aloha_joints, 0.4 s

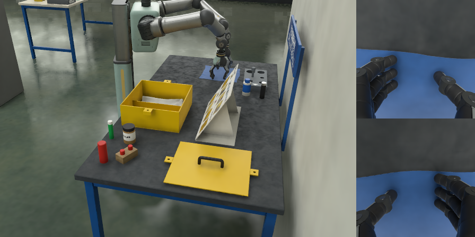R joints 107 15 -126 93 -59 15 3, 541 -93 18, -2 -1 -100, -96 29 1, 60, tips 0 -39 145, 23 37 147, 0 38 147, -23 38 146. L joints 104 11 -125 78 -60 19 -39, 603 92 19, 1 0 -100, 96 -29 1, 58, tips 0 38 145, 23 -37 147, 0 -37 147, -23 -36 147. Torso joints 666. Base. Camera 155 -2252 912, 4 87 -49, 100 -4 1
[1.812, 0.200, -2.186, 1.362, -1.052, 0.337, -0.685, 0.46, 0.000, 0.038, 0.145, 0.023, -0.037, 0.147, 0.000, -0.037, 0.147, -0.023, -0.036, 0.147, 1.868, 0.267, -2.195, 1.628, -1.024, 0.266, 0.059, 0.47, 0.000, -0.039, 0.145, 0.023, 0.037, 0.147, 0.000, 0.038, 0.147, -0.023, 0.038, 0.146, 0.666, 0.000, 0.000, 0.000]

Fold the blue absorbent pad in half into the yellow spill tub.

[1.811, 0.200, -2.187, 1.360, -1.049, 0.335, -0.687, 0.35, 0.000, 0.031, 0.145, 0.023, -0.031, 0.147, 0.000, -0.030, 0.147, -0.023, -0.029, 0.147, 1.865, 0.264, -2.197, 1.625, -1.023, 0.261, 0.059, 0.31, 0.000, -0.033, 0.145, 0.023, 0.031, 0.147, 0.000, 0.033, 0.147, -0.023, 0.032, 0.147, 0.666, 0.000, 0.000, 0.000]
